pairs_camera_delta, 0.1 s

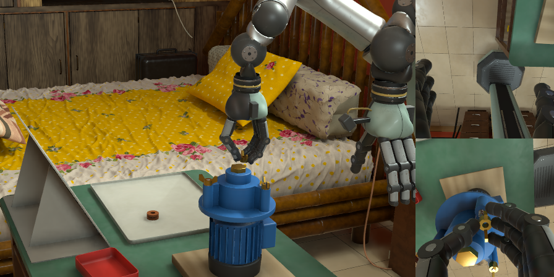R 80 34 1544, -3 95 32, 96 -7 28, 13, tips 0 -15 145, 23 10 145, 0 15 148, -23 9 145. L 305 73 1229, -2 95 31, -37 -30 88, 126, tips 0 76 145, 23 -74 147, 0 -74 147, -23 -74 147. Base. Camera 781, 2 -95 -31

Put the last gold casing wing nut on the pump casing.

R: position x=-6 y=+1 z=+4 grip=-13 thumb thumb_x=+0 thumb_y=+8 thumb_z=-3 index index_x=+0 index_y=-1 index_z=+0 middle middle_x=+0 middle_y=-12 middle_z=-4 ring ring_x=+0 ring_y=-1 ring_z=+0 | L: position x=+0 y=+0 z=+0 | base forward=+0 left=+0 turn_left=+0.0
